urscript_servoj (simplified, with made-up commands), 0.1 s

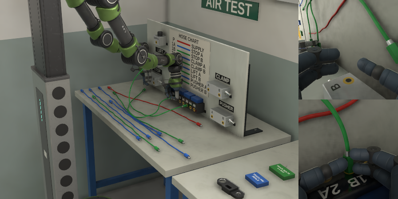R joints -24 27 53 -15 -87 -67, 563 21 888, -3 40 -91, -4 91 40, 4, tips 0 -9 127, 12 11 131, -12 13 131. L joints 20 27 49 13 -84 -124, 545 258 911, -17 -81 -57, 13 55 -82, 24, tips 0 21 129, 12 -20 131, -12 -20 131. Torso joints 791. Base. Camera -658 -2025 1776, 44 83 -35, 88 -47 -1
right: servoj([-0.4147, 0.4709, 0.9264, -0.2559, -1.5160, -1.1757])
right: rq_move(247)
right: set_thumb([0.000, -0.009, 0.127])
right: set_index([0.012, 0.011, 0.131])
right: set_middle([-0.012, 0.013, 0.131])
left: servoj([0.3426, 0.4690, 0.8539, 0.2332, -1.4616, -2.1682])
left: rq_move(207)
left: set_thumb([0.000, 0.021, 0.129])
left: set_index([0.012, -0.020, 0.131])
left: set_middle([-0.012, -0.020, 0.131])
set_torso([0.791])
set_base([0.000, 0.000, 0.0000])

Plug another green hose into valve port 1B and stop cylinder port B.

right: servoj([-0.4071, 0.4956, 0.8877, -0.2583, -1.4927, -1.1701])
right: rq_move(255)
right: set_thumb([0.000, 0.004, 0.118])
right: set_index([0.012, -0.001, 0.124])
right: set_middle([-0.012, -0.002, 0.123])
left: servoj([0.3360, 0.5031, 0.8080, 0.2209, -1.4529, -2.1876])
left: rq_move(206)
left: set_thumb([0.000, 0.020, 0.129])
left: set_middle([-0.012, -0.021, 0.132])
